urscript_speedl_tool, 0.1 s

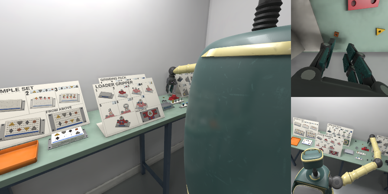R 254 335 1393, -8 94 32, -97 -1 -23, 32. Base. Camera 1276, -1 28 96, 100 2 0

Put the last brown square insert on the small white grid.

speedl(in_tool([0.016, -0.057, 0.090, 0.00, 0.00, 0.00]), a=5)
rq_move(183)
set_base([0.000, 0.000, 0.00])
